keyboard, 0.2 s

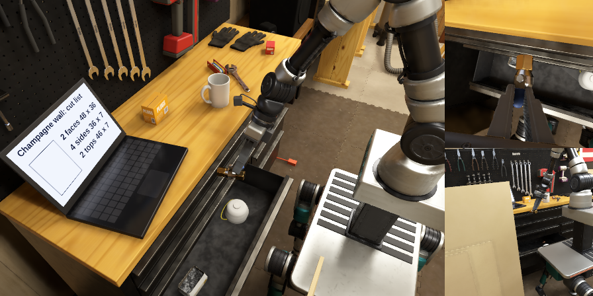R 46 715 624, -36 91 -22, 36 35 86, 14. Camera 1699, 0 71 70, 100 0 0

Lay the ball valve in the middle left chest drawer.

> f53 x7
